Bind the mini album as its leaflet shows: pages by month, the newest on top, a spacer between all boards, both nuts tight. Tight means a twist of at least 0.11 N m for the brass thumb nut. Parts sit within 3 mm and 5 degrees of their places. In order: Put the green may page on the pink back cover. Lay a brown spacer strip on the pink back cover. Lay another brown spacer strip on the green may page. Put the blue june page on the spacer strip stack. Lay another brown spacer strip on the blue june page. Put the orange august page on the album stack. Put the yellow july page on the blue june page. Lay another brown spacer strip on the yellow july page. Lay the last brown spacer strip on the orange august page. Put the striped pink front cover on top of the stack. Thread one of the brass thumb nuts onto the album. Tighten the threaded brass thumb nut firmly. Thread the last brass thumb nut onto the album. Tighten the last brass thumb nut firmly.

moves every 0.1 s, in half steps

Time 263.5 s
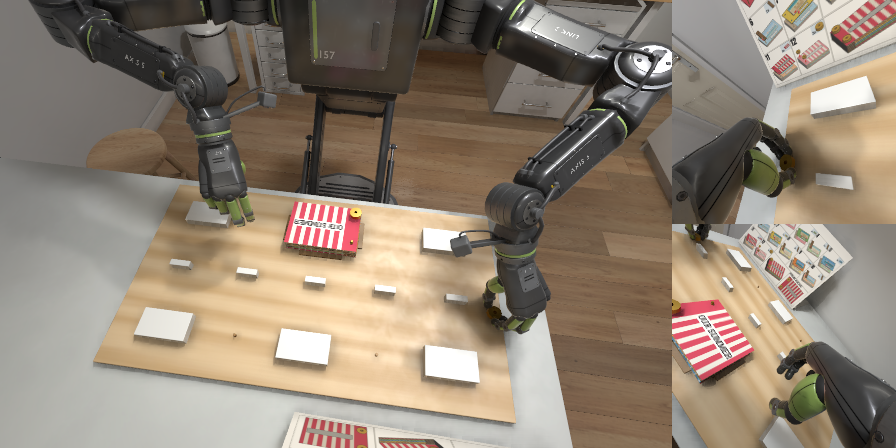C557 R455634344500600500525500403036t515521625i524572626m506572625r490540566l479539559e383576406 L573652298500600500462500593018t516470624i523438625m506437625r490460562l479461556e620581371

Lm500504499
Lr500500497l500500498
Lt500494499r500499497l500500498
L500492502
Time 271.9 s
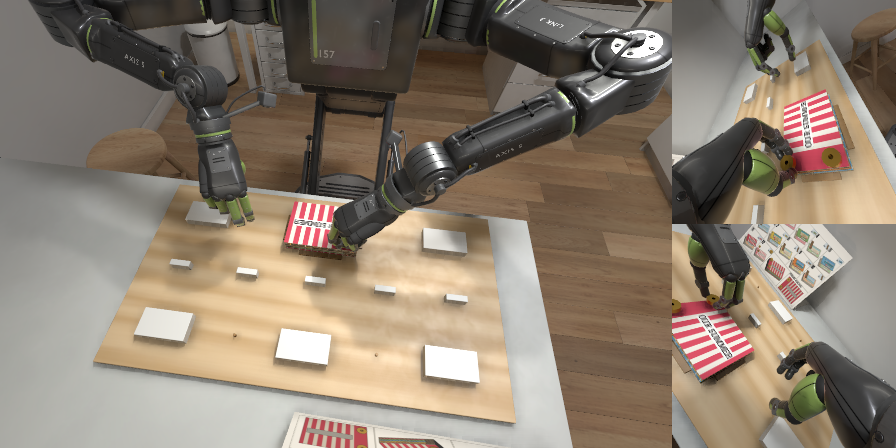C557 R455634344500600500525500403036t515521625i524572626m506572625r490540566l479539559e383576406 L508644333500600500598500521017t516470624i523439625m507438625r490457556l478458551e600569357

L500496500
hold
L500496498500504500500e504514500
L500496498500524500500e510546499
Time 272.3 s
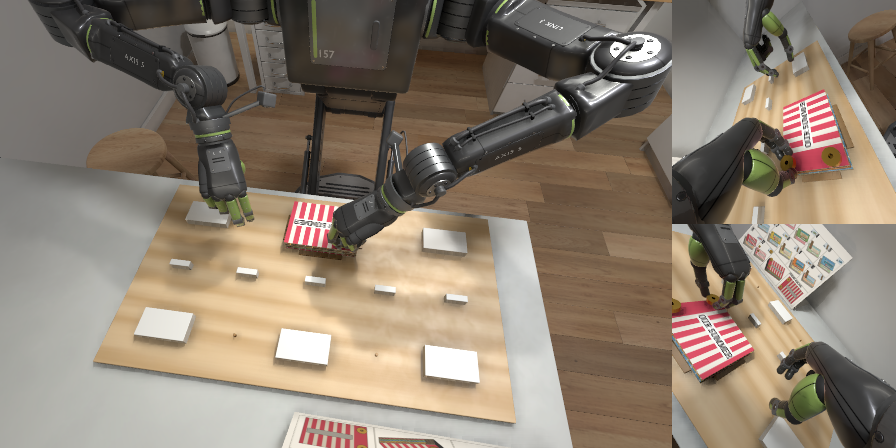C557 R455634344500600500525500403036t515521625i524572626m506572625r490540566l479539559e383576406 L508644333500600500599500517017t516470624i523439625m507438625r490457556l478458551e601570356

L500494498498548500500e504568496
L500494496498562500500
L500496498500570500500
L500496498500578500500
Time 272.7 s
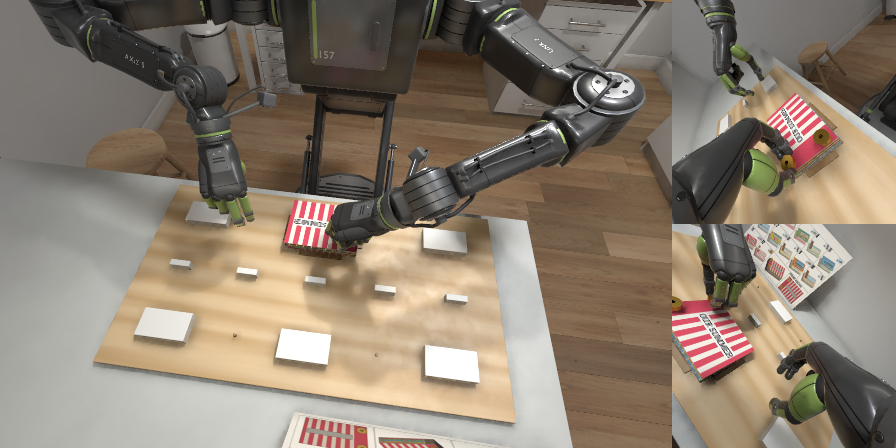C557 R455634344500600500525500403036t515521625i524572626m506572625r490540566l479539559e383576406 L508644333500600500595500469017t516470624i523439625m507438625r490457556l478458551e598582354

L500498500500586500500
L500498500500592500500t497489497i500504499e423520472
L500498502500598500500
L500498502498602500500e401502474
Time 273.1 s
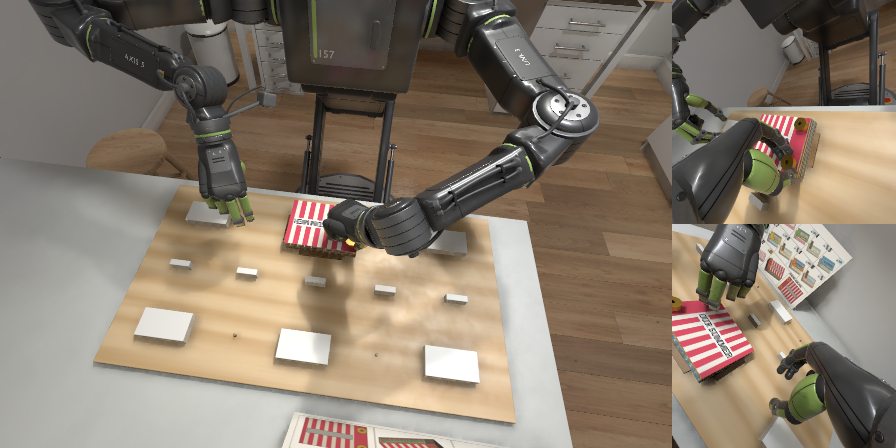C557 R455634344500600500525500403036t515521625i524572626m506572625r490540566l479539559e383575406 L508644333499600500551500414017t516470624i524439625m507438625r490457556l478458551e583587349

L498498502500602500500e402488482
L500498502500578498500
L500496502500538498500
hold
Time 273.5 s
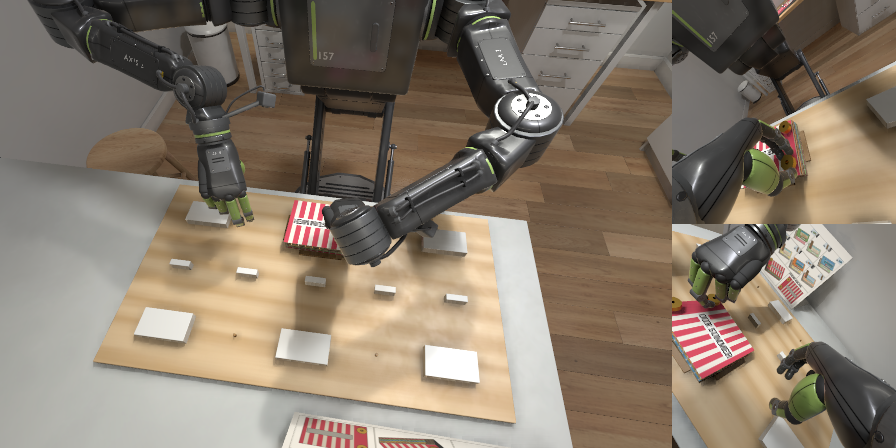C557 R454634344500600500525500403036t515521625i524572626m506572625r490540566l479539559e383576406 L508644333500600501508501400017t516470624i524439625m507438625r490457556l478458551e569586346

L500498502
hold
Lt498495499i499502500m500503499
Lt501500500i500499500m500501500
L500496502t500502500i500498500m500498500
Lt500504500i500496500m500496500
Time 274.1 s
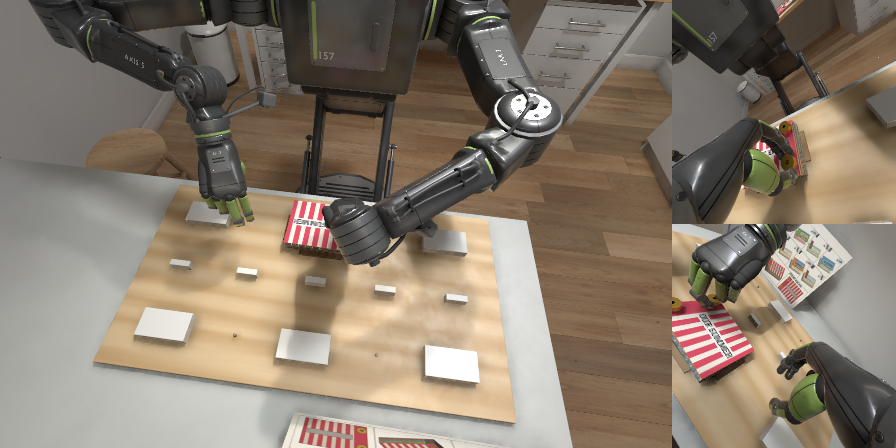C557 R455634344500600500525500403036t515521625i524572626m506572625r490540566l479539559e383576406 L507643333500600501508501400020t517472624i524437625m507437625r490457556l478458551e568586346

Lt499508500i500490500m500491500r500501502l500501501
L502496502t499507500i500489500r500503503l500502504
Lt499504500i500494500r500502506l500501503
Lr500501504l501501505
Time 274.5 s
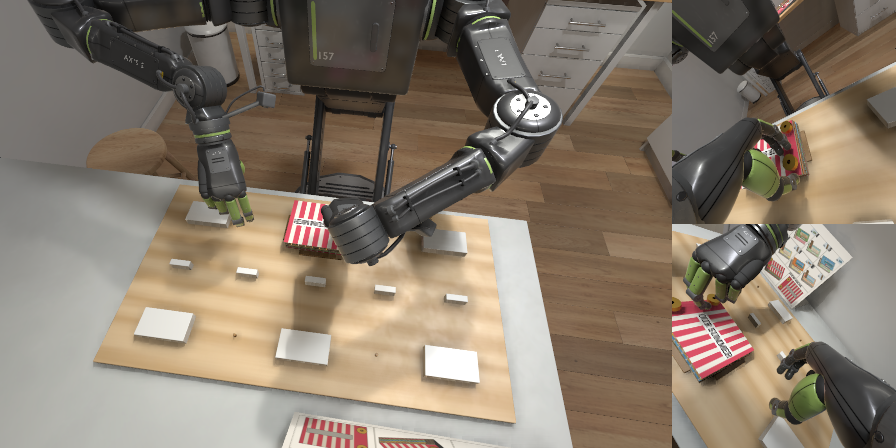C557 R454634344500600500525500403036t515521625i524572626m506572625r490540566l479539559e383576407 L507643333500600501508501400036t516479624i524427625m507428625r490460560l478460554e568586346

Ll501501504
Lr500500502l501501504
Lr500500502
Lr500500502
Lr500500502l500500501
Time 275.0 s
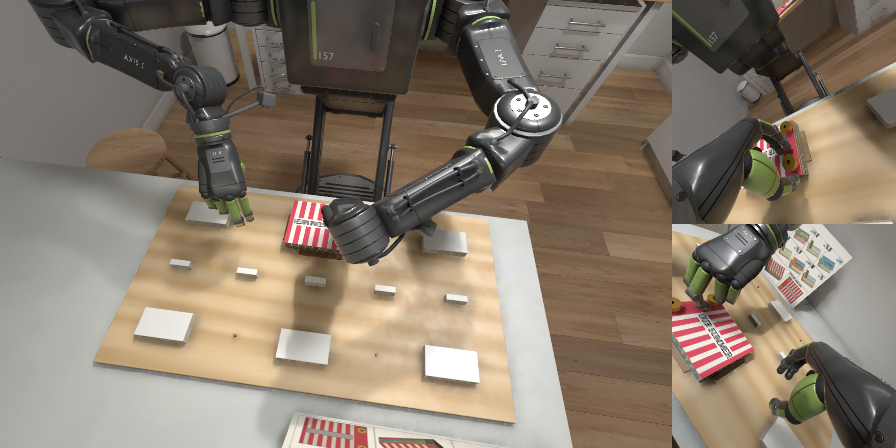C557 R454634344500600500525500403036t515521625i524572626m506572625r490540566l479539559e383576406 L507643333500600501508501400036t515479624i524427625m507428625r490460564l479461559e568586346

Lr500500502
hold
hold
hold
L500498502
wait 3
